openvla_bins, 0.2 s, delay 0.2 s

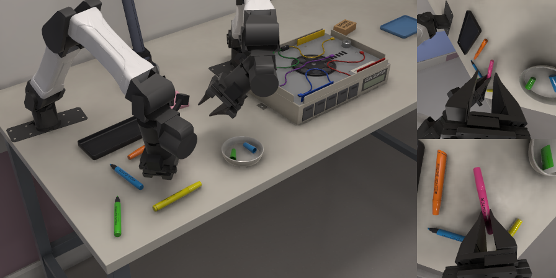R -80 48 1260, 11 64 76, 97 10 -23, 14. L -2 -75 1292, -69 61 39, 70 69 19, 34. Camera 822, -2 -80 -60

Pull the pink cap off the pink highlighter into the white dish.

130 119 127 124 137 123 13 127 130 126 126 128 127 115
